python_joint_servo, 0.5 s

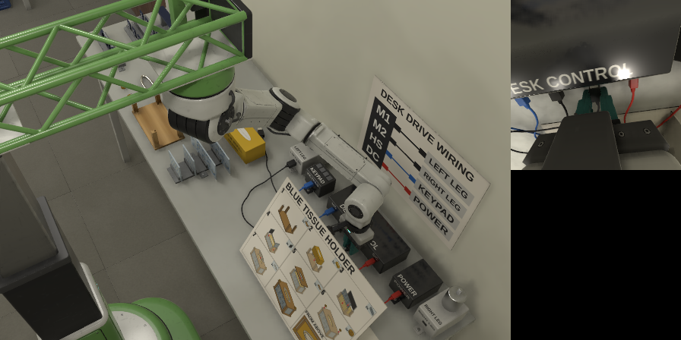R joints -31 53 108 91 -50 -76 -71, 667 -191 40, 1 0 -100, 0 -100 0, 19. Torso joints 601. Base. Camera 39 -708 1370, 31 53 -79, 86 -51 0
arm.servo_j([-0.538, 0.918, 1.888, 1.580, -0.881, -1.323, -1.239])
arm.gripper.move(0.019)
torso.move(0.601)
base.move(0.000, 0.000, 0.000)

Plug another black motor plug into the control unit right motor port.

arm.servo_j([-0.531, 0.921, 1.874, 1.556, -0.891, -1.318, -1.215])
arm.gripper.move(0.000)
